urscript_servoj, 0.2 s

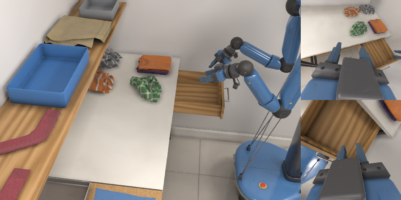R joints 6 -11 125 2 -83 -53, 464 -246 852, 51 -2 -86, 63 -67 39, 33. L joints 7 4 140 27 -90 -19, 529 170 1065, 77 -36 -53, -43 -90 0, 59. Torso joints 646. Base. Camera 616 1696 2083, 10 -78 -62, -99 -13 2
servoj([0.0980, -0.1957, 2.1895, 0.0310, -1.4571, -0.9232]) # right
rq_move(166) # right
servoj([0.1245, 0.0675, 2.4355, 0.4704, -1.5701, -0.3288]) # left
rq_move(95) # left
set_torso([0.646])
set_base([0.000, 0.000, 0.0000])

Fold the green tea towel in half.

servoj([0.0941, -0.0846, 2.1241, 0.0153, -1.5480, -0.7790]) # right
